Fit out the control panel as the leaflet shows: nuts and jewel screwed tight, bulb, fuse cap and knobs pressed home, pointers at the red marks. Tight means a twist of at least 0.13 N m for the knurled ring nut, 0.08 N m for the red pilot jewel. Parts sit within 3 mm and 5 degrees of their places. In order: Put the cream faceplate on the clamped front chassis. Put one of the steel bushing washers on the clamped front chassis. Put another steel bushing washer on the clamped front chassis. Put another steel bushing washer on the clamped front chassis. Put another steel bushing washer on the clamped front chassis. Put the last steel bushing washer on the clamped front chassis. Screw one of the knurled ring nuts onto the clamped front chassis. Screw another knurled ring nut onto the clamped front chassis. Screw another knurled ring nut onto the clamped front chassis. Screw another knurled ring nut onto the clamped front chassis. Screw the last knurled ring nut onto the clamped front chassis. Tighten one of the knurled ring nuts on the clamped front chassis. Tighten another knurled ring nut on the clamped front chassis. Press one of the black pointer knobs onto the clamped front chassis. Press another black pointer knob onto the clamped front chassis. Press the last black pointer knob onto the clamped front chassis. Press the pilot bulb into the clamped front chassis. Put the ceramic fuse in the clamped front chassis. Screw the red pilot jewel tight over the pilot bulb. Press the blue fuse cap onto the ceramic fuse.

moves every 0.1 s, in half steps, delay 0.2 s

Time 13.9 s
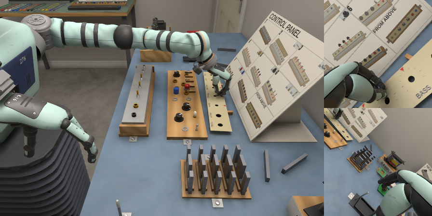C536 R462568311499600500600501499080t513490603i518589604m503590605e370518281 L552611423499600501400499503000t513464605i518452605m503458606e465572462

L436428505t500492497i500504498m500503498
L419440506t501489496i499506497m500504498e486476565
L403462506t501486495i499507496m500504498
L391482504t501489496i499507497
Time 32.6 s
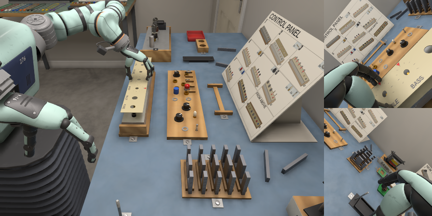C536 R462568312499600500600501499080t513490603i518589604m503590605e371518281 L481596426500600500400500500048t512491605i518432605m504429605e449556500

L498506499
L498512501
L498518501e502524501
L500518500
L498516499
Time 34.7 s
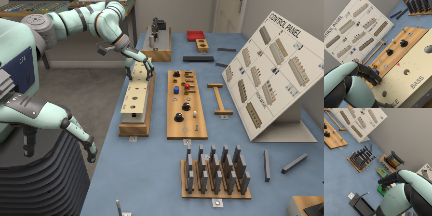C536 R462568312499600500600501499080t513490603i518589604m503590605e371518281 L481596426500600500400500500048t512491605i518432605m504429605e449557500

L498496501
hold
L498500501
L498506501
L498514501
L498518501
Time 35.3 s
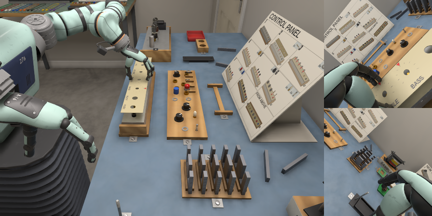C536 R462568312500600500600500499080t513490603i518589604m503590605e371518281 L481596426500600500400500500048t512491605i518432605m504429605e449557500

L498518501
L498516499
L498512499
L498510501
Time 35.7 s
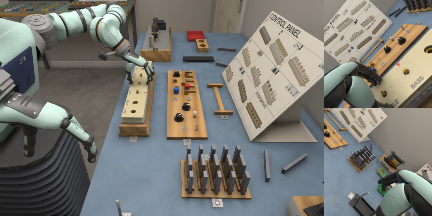C536 R462568312499600500600501499080t513490603i518589604m503590605e371518281 L481601426500600500400500500048t512491605i518432605m504429605e449560501

L499508502
L498508501
L498504501
hold
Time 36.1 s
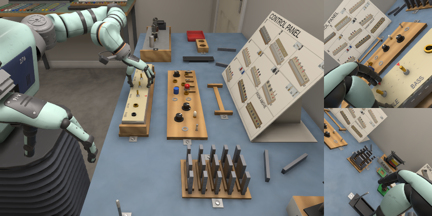C536 R462568312500600500600501499080t513490603i518589604m503590605e371518281 L481604426500600500400500500048t512491605i518432605m504429605e450562501

hold
L498486501
L498474501
L498466499
L498464499
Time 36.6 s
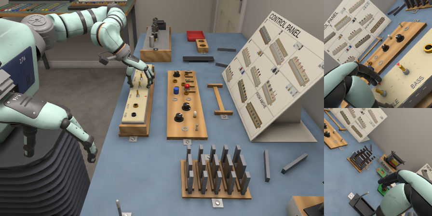C536 R462568312499600500600501499080t513490603i518589604m503590605e371518281 L481603426501600500400501500048t512491605i518432605m504429605e450562501

L498470501
L498480501
L498488499
hold
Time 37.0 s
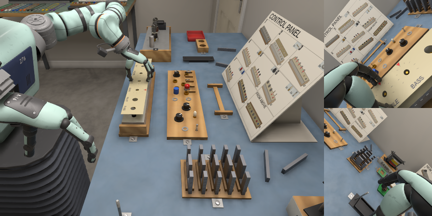C536 R462568312500600500600500499080t513490603i518589604m503590605e371518281 L481597426501600500400501500048t512491605i518432605m504429605e449557501

hold
L498500501
L498506501
L498512501
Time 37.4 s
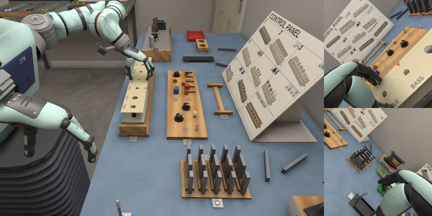C536 R462568312499600500600501499080t513490603i518589604m503590605e371518281 L481596426500600500400500500048t512491605i518432605m504429605e449556500

L498518501e502524501
L498518501
L498516501
L498512501
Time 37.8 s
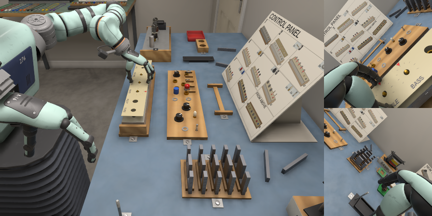C536 R462568312500600500600500499080t513490603i518589604m503590605e371518281 L481600426500600500400500500048t512491605i518432605m504429605e449559500

L498510499
L498510499
L498508501
hold
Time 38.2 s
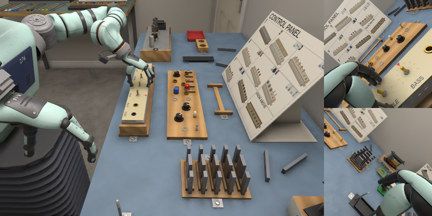C536 R462568312499600500600501499080t513490603i518589604m503590605e371518281 L481603426500600500400500500048t512491605i518432605m504429605e450562500

hold
L498486501499500502500
L498472501
L498466499
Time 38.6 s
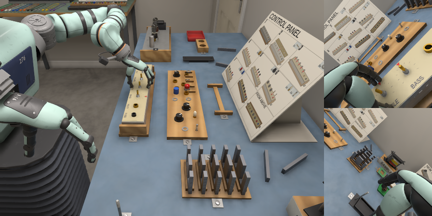C536 R462568312499600500600501499080t513490603i518589604m503590605e371518281 L481604426500600500400500500048t512491605i518432605m504429605e450563501

L498466499
L498472501
L498480501
L498488501
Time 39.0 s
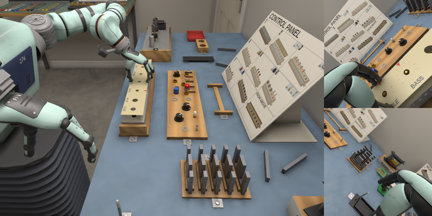C536 R462568312499600500600501499080t513490603i518589604m503590605e371518281 L481597426500600500400500500048t512491605i518432605m504429605e449559500

hold
hold
hold
L498502499
L498506499
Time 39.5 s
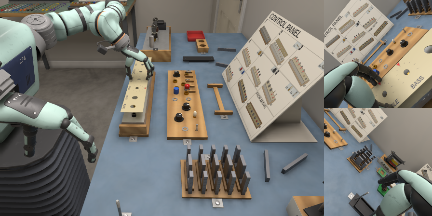C536 R462568312499600500600501499080t513490603i518589604m503590605e371518281 L481596426500600500400500500048t512491605i518432605m504429605e449557501

L498512499
L498518501
L498518501
L498514501
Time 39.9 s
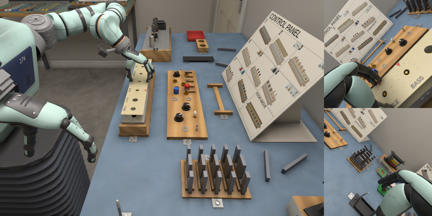C536 R462568312499600500600501499080t513490603i518589604m503590605e371518281 L481599426500600500400500500048t512491605i518432605m504429605e449558500

L498512501
L498510501
L498510499
L500508500
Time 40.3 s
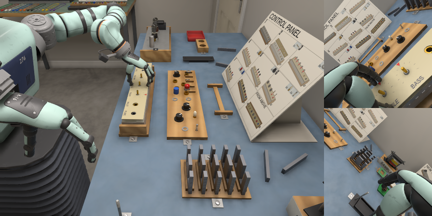C536 R462568312499600500600501499080t513490603i518589604m503590605e371518281 L481603426500600500400500500048t512491605i518432605m504429605e450561501

L498504501
hold
hold
hold
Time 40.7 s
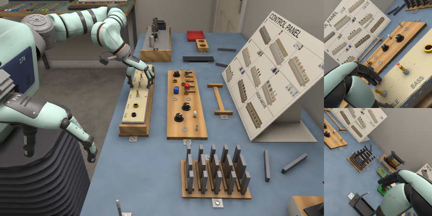C536 R462568311500600500600500499080t513490603i518589604m503590605e371518281 L481604426500600500400500500048t512491605i518432605m504429605e450563501

L498498501t502482497i499511499m500506499
Lt501491500i499504500m500502500
L499494502t501502500i499496500m500497500
L499490502t501506500i500493500m500495500
L498478501t501508500i500492500m500495500
L498468501t500506500i500495500m500497500
L498466499
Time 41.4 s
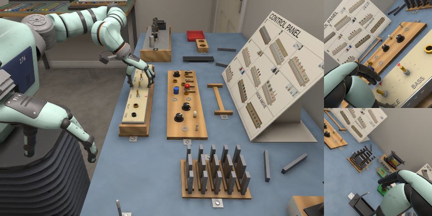C536 R462568312499600500600501499080t513490603i518589604m503590605e371518281 L481603426500600500400500500055t512494605i518427605m504426605e450562501

L498470499
L498480499
hold
hold
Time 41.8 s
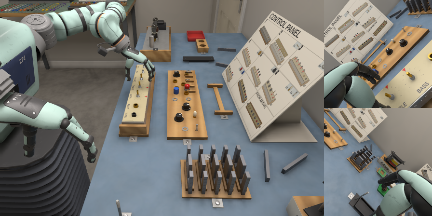C536 R462568312500600500600500499080t513490603i518589604m503590605e371518281 L481597426500600500400500500061t512498605i518424605m504424605e449557500

L498498501
hold
Lt500501500i499498500m500505499
Lt500505500i498494500m500519493
Lt500509499i496490499m501536475
Lt500511498i496490498m501533463
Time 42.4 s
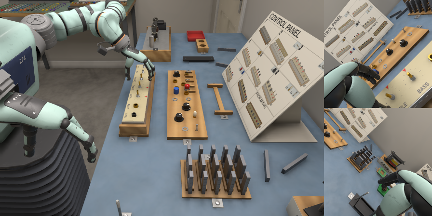C536 R462568312499600500600501499080t513490603i518589604m503590605e371518281 L481596426500600500400500500061t512498605i517423605m504427605e449557500

Lm502519469
hold
Lm500502494
Lm500500495
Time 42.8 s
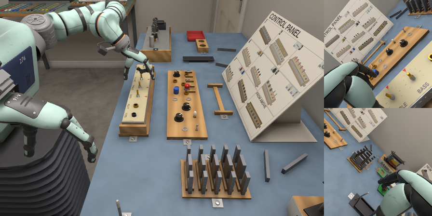C536 R462568312499600500600501499080t513490603i518589604m503590605e371518281 L481597426500600500400500500059t512509603i513412604m505463568e449557500

hold
hold
hold
hold
L500492500501504498500t501492500i500509499
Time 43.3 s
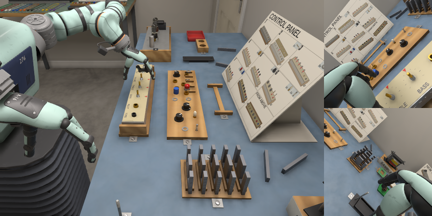C536 R462568312499600500600501499080t513490603i518589604m503590605e371518281 L481597426500600500400500500060t512510603i513411604m505463562e449557500

L506490500501508498500t501487496i500517490
L517492499500520500500t500483489i500517487e497532510
L530494496498536499500t500487488i500511489e492544512
L543498496499548498500t500488491i501510496e490548514
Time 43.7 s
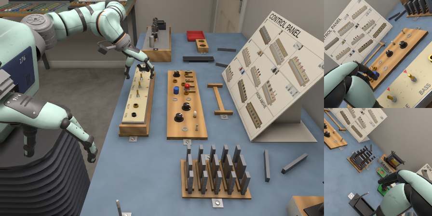C536 R462568311500600500600500499080t513490603i518589604m503590605e371518281 L482595425500600500400500506043t513500601i513426599m505463562e449557501

L552498494497556495500t501489496i501509499
L557498491497564497500i501505500
L559498492497568497500t500496500i500503500
L559508492497566495500t500499500
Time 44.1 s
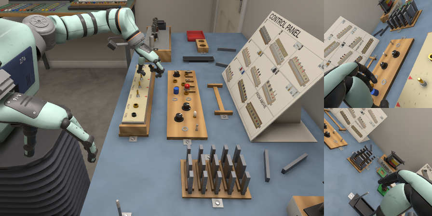C536 R462568312500600500600500499080t513490603i518589604m503590605e371518281 L493595424501600499410501543022t514485591i514438592m505463562e447567503

L559520492497562495500i500501500
L550536491497556495500
L539550494497546497500t500499499i501503499
L526554497499532498500i500501500
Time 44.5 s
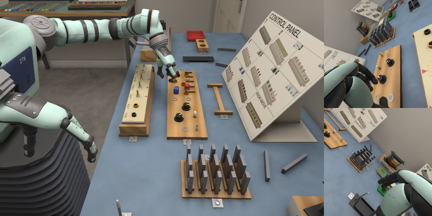C536 R462568312500600500600500499080t513490603i518589604m503590605e371518281 L506599422501600497441503581019t514482591i514440592m505463562e450576499

L513554498501518498500t500499500
L504542499i499499500
L499528502501502498500i500499500
L498510501
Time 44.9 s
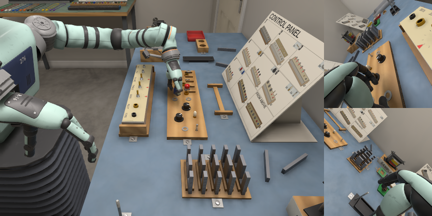C536 R462568312500600500600500499080t513490603i518589604m503590605e370518281 L512611421501600495460505591017t514482590i514441592m505463562e452585493

hold
hold
L499508502
L501518502
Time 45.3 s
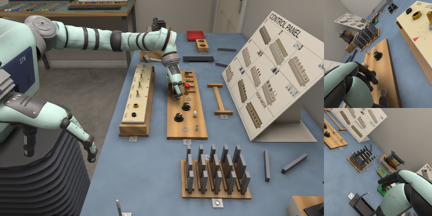C536 R462568312500600500600500499080t513490603i518589604m503590605e370518281 L512614421502600495460505592017t514481591i514440591m505463562e451588493

L499516502
L498510499
hold
hold
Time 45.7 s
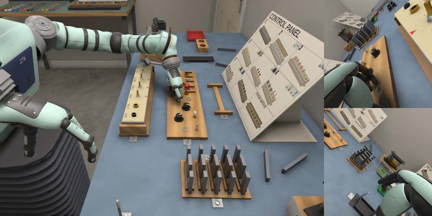C536 R462568312499600500600501499080t513490603i518589604m503590605e371518281 L512617421502600496460505592017t514481590i514440591m505463562e451589492

hold
Lt501498501i500503500
Lt501496500i500505500
hold
Lt501496501i501505500
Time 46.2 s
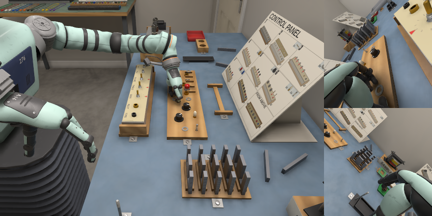C536 R461568312500600500600500499080t513490603i518589604m503590605e371518281 L512617421502600496460505592016t513481590i514442592m505463562e451589492

Lt501497501i501505500
L498500501
Lt501497500i500505500
Lt501497500i500505500
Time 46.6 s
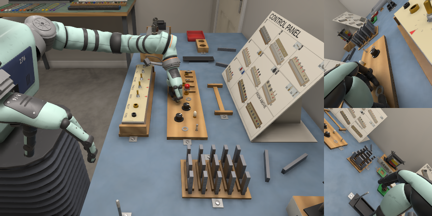C536 R462568312500600500600500499080t513490603i518589604m503590605e371518281 L512617421502600496460505592009t514477590i515447591m505463562e451589492

Lt501500500i500501500
Lt500499500i500502499
Lt501497499i501503498m500500497
hold
Lt501497499i501505498
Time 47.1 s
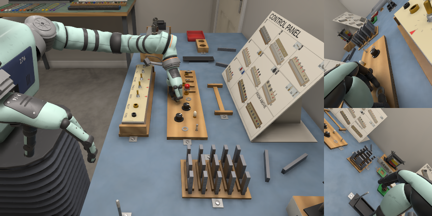C536 R462568312500600500600500499080t513490603i518589604m503590605e371518281 L512617421502600496460505592007t514476590i515449592m505463562e451589492

L498498499t500497499m500500497
L498496499
L498494499
L498490501m500500497
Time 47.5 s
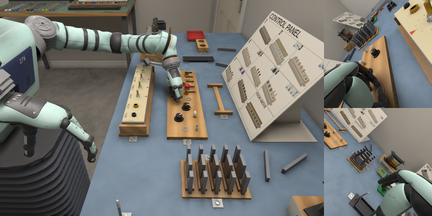C536 R462568312499600500600501499080t513490603i518589604m503590605e371518281 L512617421502600496460505592007t515476590i515449592m505463558e451589492

L498486501
L498472501
L492456500
L471438492500504500500
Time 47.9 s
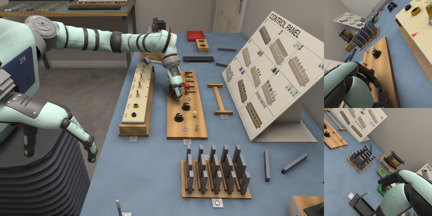C536 R462568312500600500600500499080t513490603i518589604m503590605e371518281 L512615421502600496460505592007t515476591i515449592m505463555e451589493

L445428482502510501500
L417444476504516501500e499476512
L400464471504518501500
L399482469503518503500
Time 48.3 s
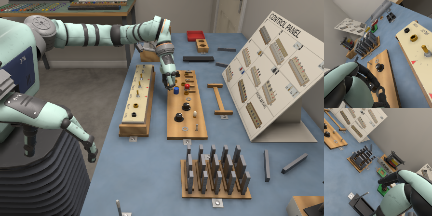C536 R462568312499600500600501499080t513490603i518589604m503590605e370518281 L504602418502600497465504594007t515476591i515449592m505463555e452582495

L408494472503518503500
L435502481503514503500
L462504489
L483502495
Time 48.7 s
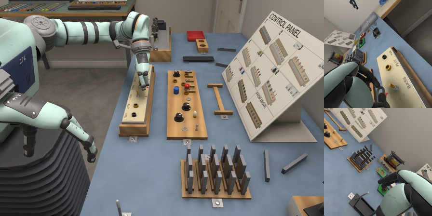C536 R462568312499600500600501499080t513490603i518589604m503590605e371518281 L483599412502600500477501597007t515476591i515449592m505463555e450579498

L494500500499502502500
hold
hold
L499500498
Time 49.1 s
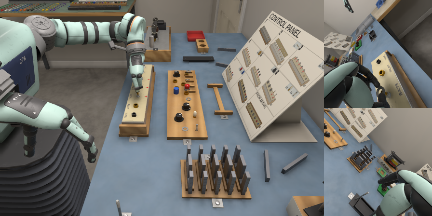C536 R462568312499600500600501499080t513490603i518589604m503590605e371518281 L480600411500600500479500598007t515476591i515449592m505463555e450579498

L499504496
L499510498
L498518501
L498518501
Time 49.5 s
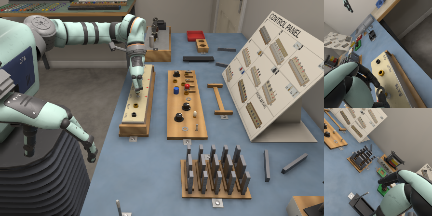C536 R462568312500600500600500499080t513490603i518589604m503590605e371518281 L480601410500600500479500598007t515476591i515449592m505463555e450580497

L498514501
L498514501
L498512499
L500506500
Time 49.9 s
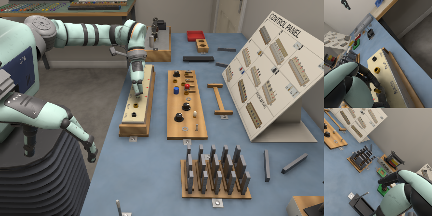C536 R462568312500600500600501499080t513490603i518589604m503590605e371518281 L480606410500600500479500598007t515476591i515449592m505463555e450582497

hold
L498498501
hold
Li500503498
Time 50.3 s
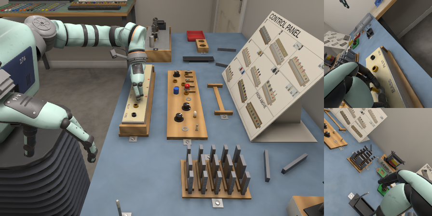C536 R462568312500600500600500499080t513490603i518589604m503590605e371518281 L480607410500600500479500598007t515476591i515449592m505463555e449584497

Lt500499500i500501500
L498496501t500501500i500499500
L498492501t500502500
L498488501t500503500i500498500
L498478499t499506501i499492500m500500503
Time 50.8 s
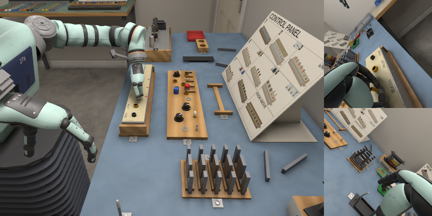C536 R462568312499600500600501499080t513490603i518589604m503590605e371518281 L480607410500600500479500598007t514476591i515449592m505463555e449584498

L498468499t499503500m500500505
L498468501m500500505
L499470502m500500505
L499480502
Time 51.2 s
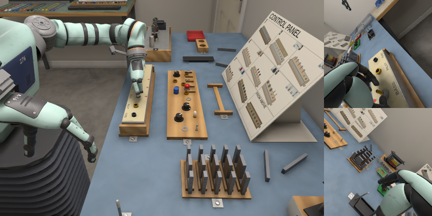C536 R462568312499600500600501499080t513490603i518589604m503590605e371518281 L480603410500600500479500598015t514481591i514443592m505463557e450581497

hold
hold
hold
hold
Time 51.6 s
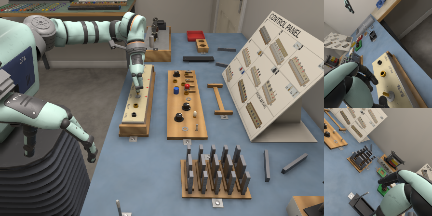C536 R462568312499600500600501499080t513490603i518589604m503590605e371518281 L480599410500600500479500598016t513481591i514441592m505463562e451578497

Le500478506
Le499456512
Le497462510
hold
hold
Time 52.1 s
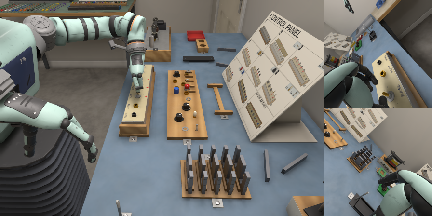C536 R462568312500600500600500499080t513490603i518589604m503590605e371518281 L480599410500600500479500598016t513481591i514441592m505463562e450573499

hold
L512498489500492500500t501501500i500499500
L530496475499484498500
L552496457499474498500
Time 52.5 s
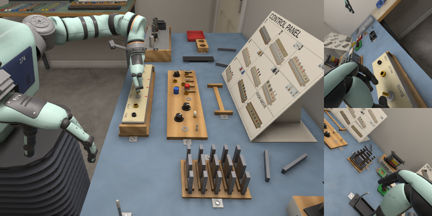C536 R462568312499600500600501499080t513490603i518589604m503590605e371518281 L481599410500600500478500598016t513481591i514441592m505463562e450571499

L571496441497464497500
L584496432497458497500
L591498428497454497500
L589508428495454495500
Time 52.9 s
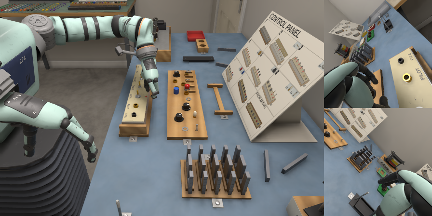C536 R462568312499600500600501499080t513490603i518589604m503590605e371518281 L494599399501600499457502590017t514481591i514440592m505463562e457570490

L581522434495458495500
L562542449497468495500
L543556465497476495500
L524550482497486495500
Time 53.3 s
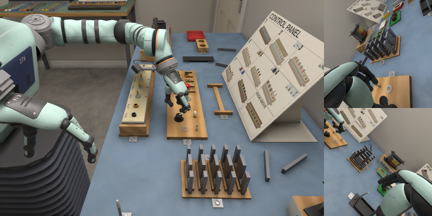C536 R462568311499600500600501499080t513490603i518589604m503590605e371518281 L513603384502600497431503572017t514482591i514440592m505463562e464570470

L507538498
L499520504
hold
hold
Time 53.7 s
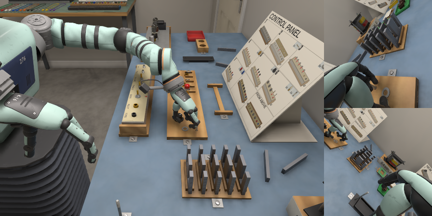C536 R462568311499600500600501499080t513490603i518589604m503590605e370518281 L518614380504600497425505566017t514482591i514440592m505463562e465576463

hold
L498508499
L498516499
L498514501
L498510501
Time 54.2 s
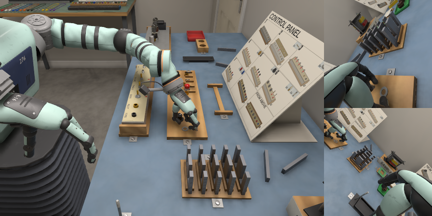C536 R462568311500600500600500499080t513490603i518589604m503590605e370518281 L518615380504600496425506566017t514482591i514440592m505463562e464577463

hold
hold
hold
Lt500498501i500503500
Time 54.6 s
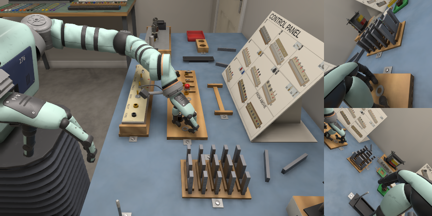C536 R461568312500600500600500499080t513490603i518589604m503590605e371518281 L518617380504600497425506566017t514481590i514440592m505463562e464579463

L499502502t500495501i500506500
hold
Lt501496500i501506499
Li501506499
